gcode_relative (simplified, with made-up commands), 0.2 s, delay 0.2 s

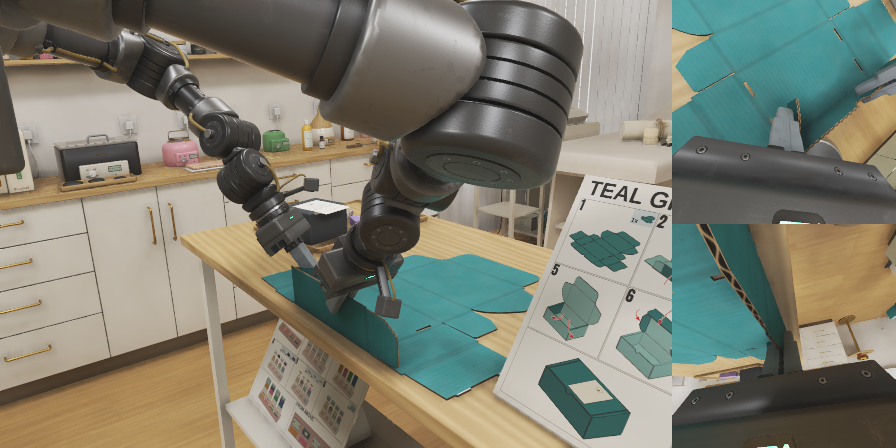R 498 -33 942, 1 63 -77, -100 0 -1, 3. L 537 90 936, 35 -45 -82, -73 -68 6, 0. Base. Camera 111 -651 1271, 52 81 -28, 84 -55 -5

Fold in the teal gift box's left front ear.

T1 G91 G1 X-29.0 Y-0.8 Z-0.1 A0.0 B-0.6 C-0.1 S0.0
T2 G91 G1 X-3.6 Y14.8 Z22.6 A-1.5 B4.6 C-1.0 S15.0
